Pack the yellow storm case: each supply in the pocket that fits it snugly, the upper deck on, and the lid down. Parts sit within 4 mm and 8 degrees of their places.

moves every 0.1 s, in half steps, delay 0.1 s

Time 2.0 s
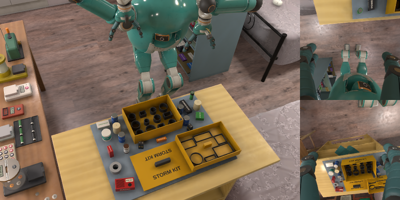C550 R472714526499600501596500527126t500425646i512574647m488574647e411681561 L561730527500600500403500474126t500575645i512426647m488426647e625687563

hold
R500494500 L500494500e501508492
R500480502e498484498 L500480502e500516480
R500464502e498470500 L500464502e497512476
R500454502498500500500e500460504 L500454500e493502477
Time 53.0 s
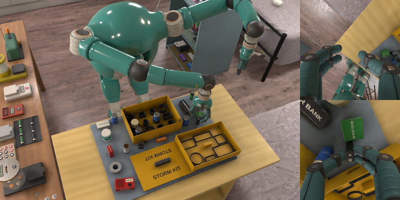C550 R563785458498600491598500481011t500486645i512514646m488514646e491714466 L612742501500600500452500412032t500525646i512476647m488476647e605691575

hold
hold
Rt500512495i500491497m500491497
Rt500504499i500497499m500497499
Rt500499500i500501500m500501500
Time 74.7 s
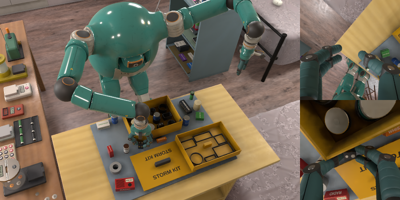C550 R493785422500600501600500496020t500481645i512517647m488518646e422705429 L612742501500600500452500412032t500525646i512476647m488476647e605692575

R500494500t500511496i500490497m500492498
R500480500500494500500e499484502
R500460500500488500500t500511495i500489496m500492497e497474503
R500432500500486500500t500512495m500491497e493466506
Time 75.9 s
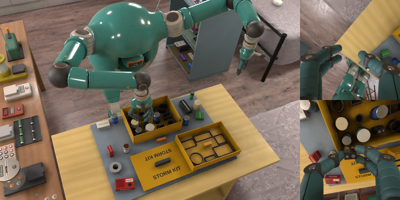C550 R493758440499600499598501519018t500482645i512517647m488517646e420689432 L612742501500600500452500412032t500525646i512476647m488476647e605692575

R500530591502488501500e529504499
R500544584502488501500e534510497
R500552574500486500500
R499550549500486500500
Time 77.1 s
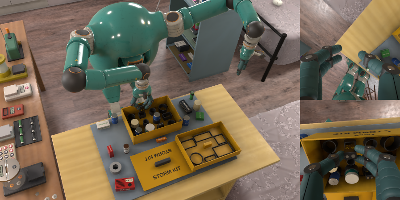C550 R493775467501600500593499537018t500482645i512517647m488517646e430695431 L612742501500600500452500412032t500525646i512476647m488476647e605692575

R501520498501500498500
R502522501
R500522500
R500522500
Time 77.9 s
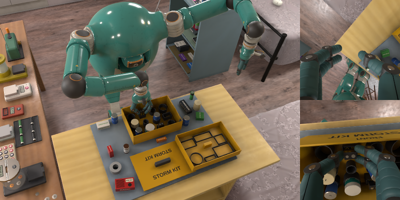C550 R493784466503600502593496536018t500482645i512517646m488517646e430701430 L612742501500600500452500412032t500525646i512476647m488476647e605692575

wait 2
R500504500t500507497i500493498m500494498
R500500500t500499500i500499500m500499500
Rt500499500i500501500m500501500
R500496500t500498500i500503500m500503500
R498478499500506500500t500498500i500503500m500503500e497480503 Le500500500
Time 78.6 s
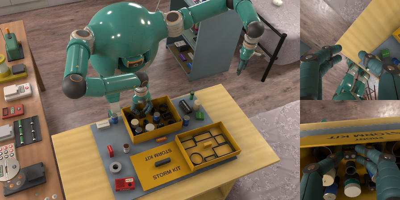C550 R493784466503600502593496536021t500480645i512518647m488518646e430701430 L612742501500600500452500412032t500525646i512476647m488476647e605692575

R496456494500512500500e487468505
R488448467499512502500e465464505
R478452437499512502500t500499500i500501500m500501500
R472462420501512503500t500499500i500501500m500501500
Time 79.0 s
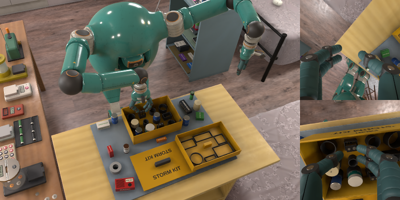C550 R492776463503600501595497530025t500478645i512521647m488521646e426696430 L612742501500600500452500412032t500525646i512476647m488476647e605692575

R470468414501512503500t500498501i500501500m500501500
R470476414499514502500i500501500m500501500
R469482412499514502500
R468490409499512502500
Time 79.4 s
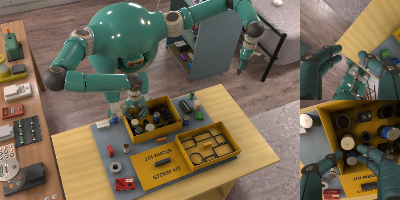C550 R485769445502600502598498521028t500477646i512522647m488522646e413693432 L612742501500600500452500412032t500525646i512476647m488476647e605692575

R468496409499512502500e472500506
R469508412497512501500
R472520420497512501500
R480532444499514502500
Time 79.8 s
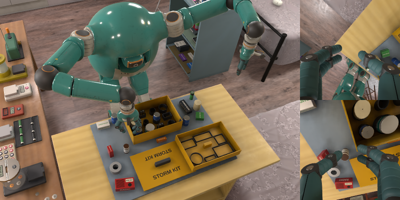C550 R479768425501600502599499511029t500476646i512522647m488522646e405694433 L612742501500600500452500412032t500525646i512476647m488476647e605692575

R491534468499512502500
R496522488497506501500
R499508497
hold
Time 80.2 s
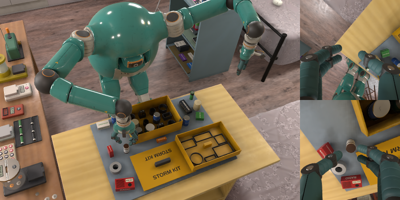C550 R476774417500600501600500503029t500476646i512522647m488522646e405698432 L612742501500600500452500412032t500525646i512476647m488476647e605692575

hold
R502514501
R503530499
R503536499499502502500
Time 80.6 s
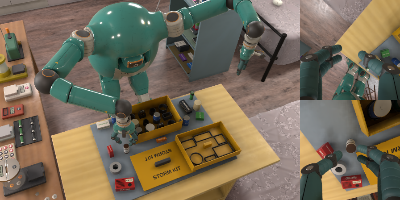C550 R476776417500600501600500503029t500476646i512522647m488522646e405700431 L612742501500600500452500412032t500525646i512476647m488476647e605692575

R502536501
R500530500500500500500e508510497
R500522500e505506498
R500512500e503504499
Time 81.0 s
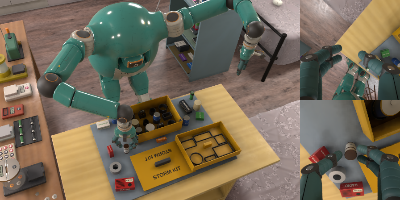C550 R476783417499600501600501503029t500476646i512522647m488522646e407702431 L612742501500600500452500412032t500525646i512476647m488476647e605692575

hold
hold
hold
Rt500506500i500494500m500495500
hold
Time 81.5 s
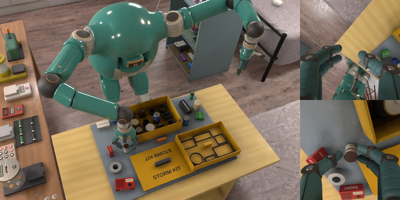C550 R476784417499600500600501503029t500476646i512522647m488522646e407702431 L612742501500600500452500412032t500525646i512476647m488476647e605692575

Rt500506500
Rt500506500i500494500m500495500
Rt500501500i500494500m500499500
Rt500503498i500498499m500498499
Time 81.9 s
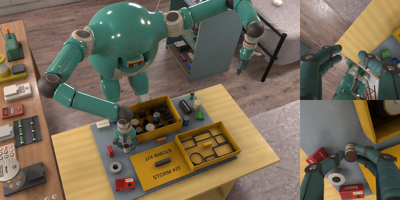C550 R476784417499600500600501503018t500482646i512517647m488518647e407702431 L612742501500600500452500412032t500525646i512476647m488476647e605692575

Rt500508496i500495497m500495498
Rt500512496i500494497m500493498
Rm500493498
R500498500t500509497i500493498
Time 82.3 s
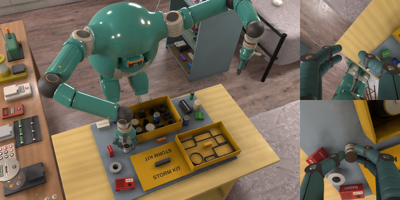C550 R476784417499600500600501503016t500483645i512516647m488518647e407702431 L612742501500600500452500412032t500525646i512476647m488476647e605692575

R500488500
R500470500
R501448503
R503422503
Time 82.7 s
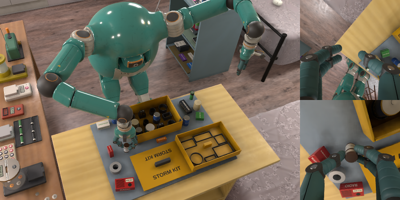C550 R476780417499600500600501503016t500484646i512516647m488518647e406700431 L612742501500600500452500412032t500525646i512476647m488476647e605692575

R510416517e498456510
R522424541t500510496i500492497m500492497
R531444560t500511496i500491497m500491497
R539468574502500501500t500512495i500490496m500490496
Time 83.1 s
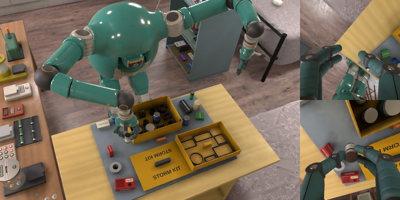C550 R478764421500600500600500503016t500484645i512516647m488518647e406693433 L612742501500600500452500412032t500525646i512476647m488476647e605691575

R545486581m500489496
R546498584i500490496e553488498
R546506584e555488499
R546512584e561492499
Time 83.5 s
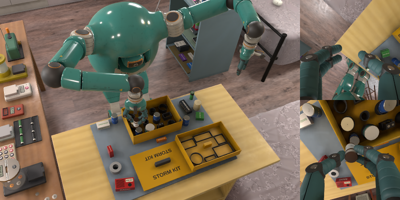C550 R488760438499600500600501503015t500484645i512516646m488517646e415689433 L612742501500600500452500412032t500525646i512476647m488476647e605692575

R544518583
R544524583
R543530580
R542532576
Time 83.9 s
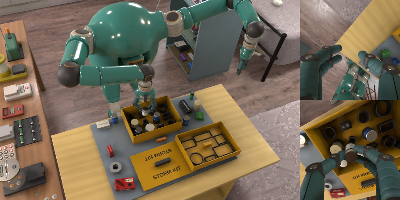C550 R499765459499600500600501503015t500484645i512515646m488517646e434689433 L612742501500600500452500412032t500525646i512476647m488476647e605691575

R535534566e567510510
R526534547e552508510
R514524525e530510506
R505510509
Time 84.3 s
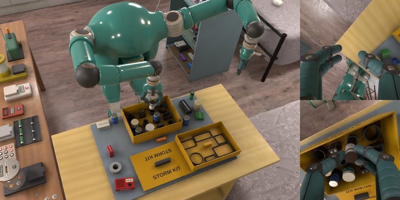C550 R505772471499600500600501503015t500484645i512515646m488517646e444691435 L612742501500600500452500412032t500525646i512476647m488476647e605692575

hold
hold
hold
R500510500497498501500
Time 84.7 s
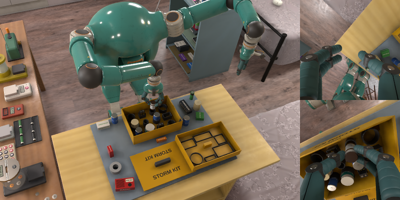C550 R506773472499600500600501503015t500484645i512515646m488517646e445692435 L612742501500600500452500412032t500525646i512476647m488476647e605692575

R500518500497498503500
R500520500
R500520500
R500522500
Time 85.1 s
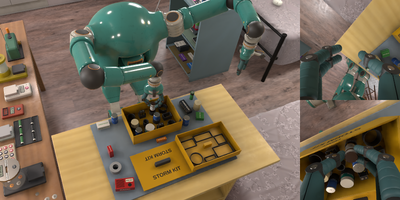C550 R506776472498600499600502504015t500484645i512515646m488517646e447693435 L612742501500600500452500412032t500525646i512476647m488476647e605692575

R500522500
R500524500
R499526502
R498524499
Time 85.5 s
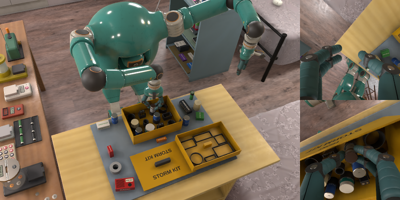C550 R506780472498600499600502504015t500484645i512515646m488517646e448696435 L612742501500600500452500412032t500525646i512476647m488476647e605691575

R498520499
R500514500
hold
hold
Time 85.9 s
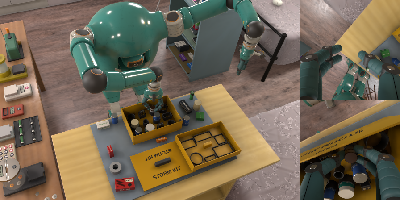C550 R506783472498600499600502504015t500483645i512515646m488516646e449698434 L612742501500600500452500412032t500525646i512476647m488476647e605691575

R497504501t500507498i500496499m500495499
R497500501t500501500i500500501m500500501
Rt500498500i500501500m500501500
R498498499500502500500t500497500i500502500m500502500
R496480498502514501500t500496499i500503499m500503499
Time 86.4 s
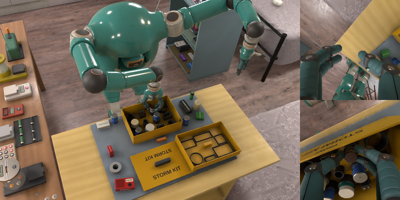C550 R506783472498600499600502503020t500481646i512517646m488519646e449698434 L612742501500600500452500412032t500525646i512476647m488476647e605692575

R490456498501526503500t500493500i500508500m500507500e484466502
R471440490501532503500i500508500m500508500e463456500
R454436485503534503500m500505500e440458495
R437448480503532503500t500498500m500501500e426462496
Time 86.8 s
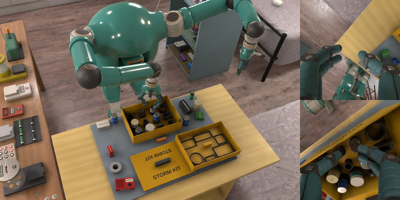C550 R500771470496600501598504481034t500475646i512525646m488526646e440690434 L612742501500600500452500412032t500525646i512476647m488476647e605692575

R425464478503532503500i500501500
R420478478503532503500
R417488475503532503500i500499500
R415498476502532505500
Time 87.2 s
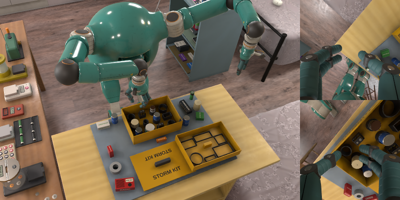C550 R485766466495600503592506460035t500474645i512526647m488526646e426686433 L612742501500600500452500412032t500525646i512476647m488476647e605692575

R415506476502534505500
R419514476502532505500e410506513
R423522477502532505500e415506517
R440526482500532504500
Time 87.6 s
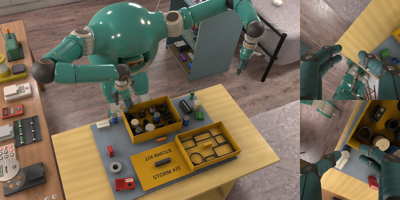C550 R466768461493600507578509439034t500474645i512525647m488526646e404687435 L612742501500600500452500412032t500525646i512476647m488476647e605692575

R460526488500530504500
R481518494500518504500
R494506498
hold
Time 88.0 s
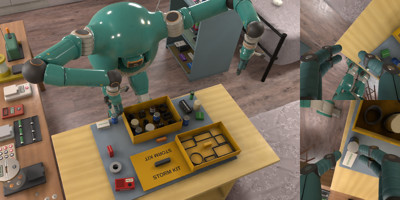C550 R459772459492599508566511426034t500474645i512525647m488526646e395690437 L612742501500600500452500412032t500525646i512476647m488476647e605692575

R500498500500500500500
R502502501
R503516499
R503530497
R503538499
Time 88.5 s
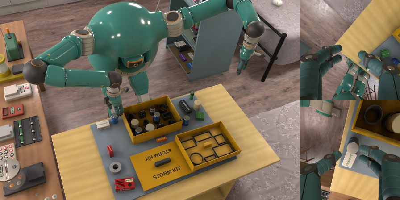C550 R459774459492599508566512426034t500474645i512525647m488526646e395690437 L612742501500600500452500412032t500525646i512476647m488476647e605692575

R503538499
R500530500
R500522500
R500512500
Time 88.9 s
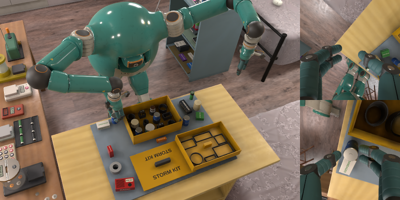C550 R459782458492599508566511426034t500474645i512525647m488526646e398695434 L612742501500600500452500412032t500525646i512476647m488476647e605692575

hold
hold
Rt500504500i500496500m500497500
Rt500505500i500495500m500496500
Rt500505500i500495500m500496500
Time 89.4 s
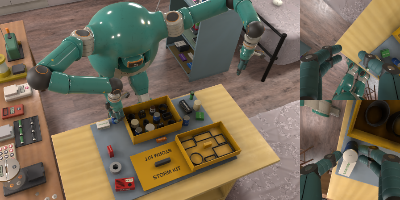C550 R459783458492599508566511426029t500477645i512522647m488524646e398696434 L612742501500600500452500412032t500525646i512476647m488476647e605692575

Rt500505500i500495500m500496500
Rt500501500i500495500m500496500
Ri500501500m500496500
Rt500504499i500497499m500499500
Rt500511496i500493497m500495498
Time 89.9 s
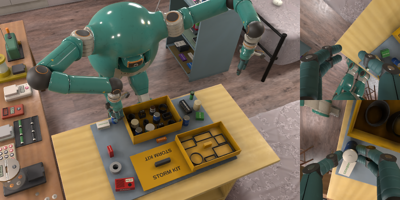C550 R459783458492599508566511426025t500478646i512520647m488520647e398696434 L612742501500600500452500412032t500525646i512476647m488476647e605692575

Rt500517494i500489496m500491497
Rt500512495i500491497m500493497
Rt500511496i500491497m500492497
Rt500511496i500490497
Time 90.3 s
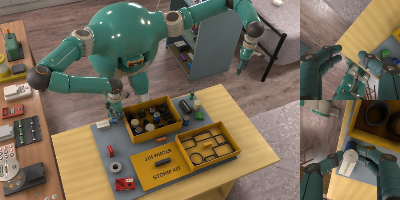C550 R459783458492599508566511426022t500481645i512519646m488520646e398696434 L612742501500600500452500412032t500525646i512476647m488476647e605692575

R500496500
R500480500t500512496m500491497
R502460501
R506432500i500489497e488460514
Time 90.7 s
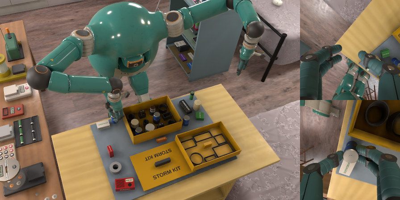C550 R459780458492599508566512426022t500481645i512519646m488520646e397694435 L612742501500600500452500412032t500525646i512476647m488476647e605692575

R513412501500498500500t500513495i500488496m500490497e491448518
R526408504500486500500t500515494m500489496
R543416507500472500500i500487495m500488496
R563448511500466500500
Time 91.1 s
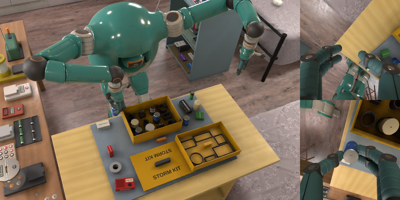C550 R462764459492599508570511429022t500481645i512519647m488520646e397686438 L612742501500600500452500412032t500525646i512476647m488476647e605692575

R575482511500466500500
R563530511500466500500e584512480
R545566507500466500500e567528480
R523568503501466498500e545532486
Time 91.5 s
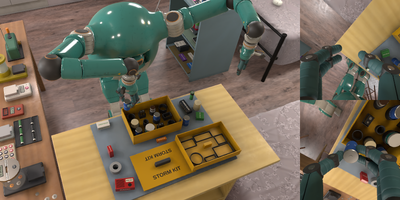C550 R476760461490599505586511449022t500481645i512519646m488520646e413684435 L612742501500600500452500412032t500525646i512476647m488476647e605692575

R508550501501470498500
R502526501500482500500
hold
hold
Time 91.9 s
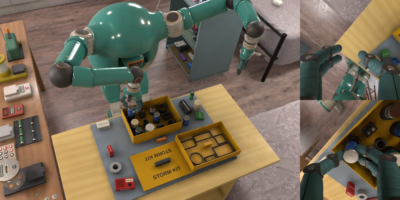C550 R479771461489599504594512468022t500481645i512519646m488520646e420689432 L612742501500600500452500412032t500525646i512476647m488476647e605692575

hold
R500508500495500496500
R499518502492498493500
R499520502
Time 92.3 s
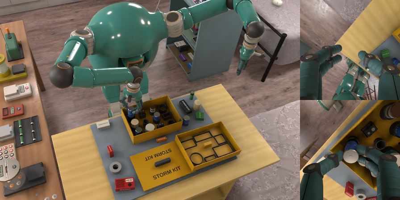C550 R480773461491600501595509469022t500481645i512519646m488520646e420689432 L612742501500600500452500412032t500525646i512476647m488476647e605692575

R500518500
R500520500
R500522500
R500522500
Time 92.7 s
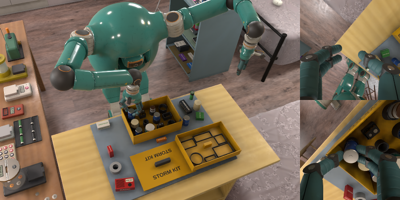C550 R479777461492600500595507469022t500481645i512519646m488520646e421692431 L612742501500600500452500412032t500525646i512476647m488476647e605692575

R500520500
R500518500
R500516500
R500510500
